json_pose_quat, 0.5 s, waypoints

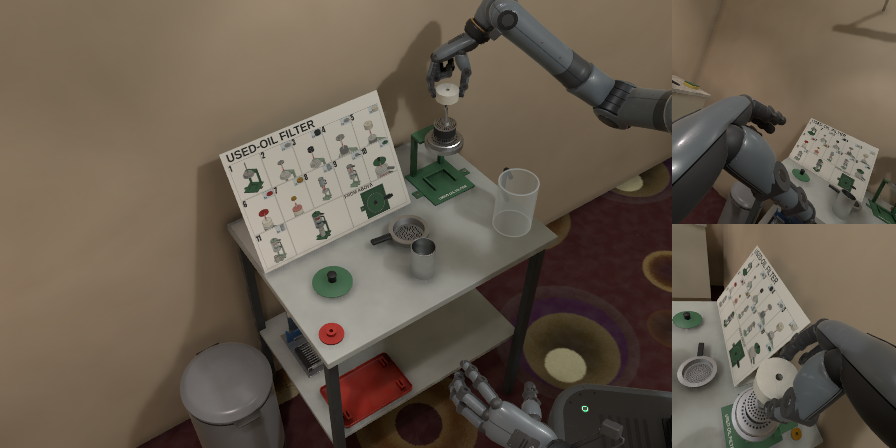R 575 -459 1018, -1 30 -96, 100 -2 -2, 29, tips 16 14 124, 26 74 125, 6 45 64, -14 43 56. L 455 296 991, 23 -92 -31, -92 -10 -38, 96, tips 17 13 122, 29 -106 123, 6 -107 125, -18 -107 121. Base. Camera 558 924 1978, 15 -69 -71, -99 -16 -6
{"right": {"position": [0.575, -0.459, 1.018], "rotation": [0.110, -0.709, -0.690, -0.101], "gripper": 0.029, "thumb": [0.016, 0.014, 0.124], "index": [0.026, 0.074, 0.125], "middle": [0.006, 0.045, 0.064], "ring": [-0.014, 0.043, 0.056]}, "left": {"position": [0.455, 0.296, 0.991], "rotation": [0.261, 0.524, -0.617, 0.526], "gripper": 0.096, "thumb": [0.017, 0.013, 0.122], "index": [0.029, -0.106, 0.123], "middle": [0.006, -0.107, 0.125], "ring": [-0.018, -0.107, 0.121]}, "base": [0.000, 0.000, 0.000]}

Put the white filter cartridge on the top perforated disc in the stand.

{"right": {"position": [0.575, -0.458, 1.004], "rotation": [0.108, -0.711, -0.687, -0.101], "gripper": 0.014, "thumb": [0.020, 0.034, 0.121], "index": [0.024, 0.055, 0.120], "ring": [-0.013, 0.042, 0.056]}}
